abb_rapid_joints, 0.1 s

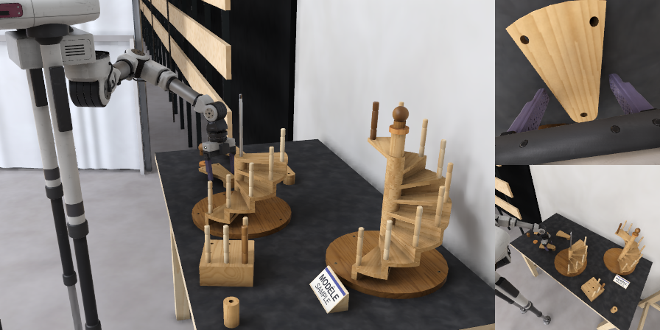R joints -53 94 113 117 93 59 -157, 660 -48 34, 1 -16 -99, 100 8 0, 88. Torso joints 682. Base. Camera -178 -1591 746, 49 80 -36, 85 -52 0
MoveAbsJ [-53.4,94.2,113.1,117.0,93.2,59.2,-157.2], vmax, fine, tool0;
g_MoveTo 87.8;
Set_torso [682.5];
Set_base [0.0,0.0,0.0];

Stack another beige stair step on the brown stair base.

g_MoveTo 47.8;
Set_base [0.2,0.1,0.0];
